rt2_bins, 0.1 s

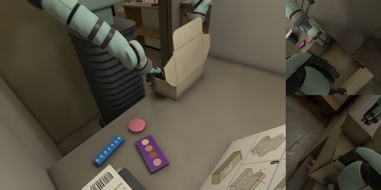R 478 -68 871, -1 -5 -100, 9 99 -5, 6, tips 13 32 103, 17 50 105, 4 53 105. L 479 146 943, -2 14 -99, -10 98 14, 21, tips 13 -22 104, 18 -56 105, 4 -57 105. Base. Camera 899 -430 1286, -63 44 -63, 65 75 -12

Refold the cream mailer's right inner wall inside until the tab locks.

0 128 128 128 128 128 128 255 128 128 128 128 128 128 128 128 128 133 114 129 118 126 133 193 128 126 128 128 128 128 128 129 128 128 128 128
